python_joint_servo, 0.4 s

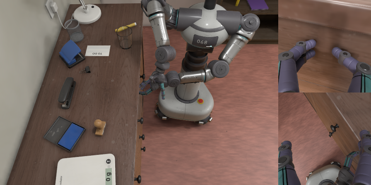R joints 152 16 18 105 113 38 -14, 417 -202 303, 50 -20 -84, -37 -93 0, 83, tips 0 -50 96, 8 49 97, -8 49 97. L joints 52 -19 102 59 37 17 -80, 326 -280 168, 31 -91 -28, -95 -32 0, 20, tips 0 15 94, 8 -16 97, -8 -17 97. Torso joints 156. Camera 884 -143 1054, -52 -13 -85, -17 98 -5
right.servo_j([2.653, 0.274, 0.309, 1.826, 1.971, 0.670, -0.249])
right.gripper.move(0.083)
right.move_thumb(0.000, -0.050, 0.096)
right.move_index(0.008, 0.049, 0.097)
right.move_middle(-0.008, 0.049, 0.097)
left.servo_j([0.906, -0.332, 1.773, 1.033, 0.647, 0.295, -1.390])
left.gripper.move(0.020)
left.move_thumb(0.000, 0.015, 0.094)
left.move_index(0.008, -0.016, 0.097)
left.move_middle(-0.008, -0.017, 0.097)
torso.move(0.156)

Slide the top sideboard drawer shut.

right.servo_j([2.654, 0.276, 0.309, 1.826, 1.971, 0.670, -0.250])
left.servo_j([0.895, -0.327, 1.788, 1.047, 0.621, 0.305, -1.381])
left.gripper.move(0.026)
left.move_thumb(0.000, 0.021, 0.097)
left.move_index(0.008, -0.017, 0.098)
left.move_middle(-0.008, -0.017, 0.096)
